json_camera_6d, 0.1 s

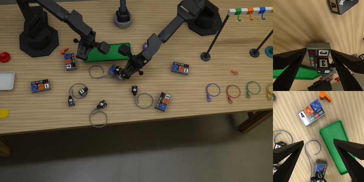R -252 -186 1478, -18 34 92, 28 -88 38, 66. L -58 -92 1532, -50 35 79, -51 62 -60, 54. Camera 1412, 7 -40 -92
{"right": {"position": [-0.252, -0.186, 1.478], "rotation": [-0.943, -0.328, -0.059, 0.283, -0.882, 0.376], "gripper": 0.066}, "left": {"position": [-0.058, -0.092, 1.532], "rotation": [0.698, 0.704, 0.133, -0.510, 0.618, -0.598], "gripper": 0.054}}

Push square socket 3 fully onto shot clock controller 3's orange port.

{"right": {"position": [-0.278, -0.195, 1.482], "rotation": [-0.835, -0.534, 0.130, 0.526, -0.708, 0.472], "gripper": 0.066}, "left": {"position": [-0.040, -0.088, 1.533], "rotation": [0.651, 0.743, -0.159, -0.669, 0.462, -0.582], "gripper": 0.050}}
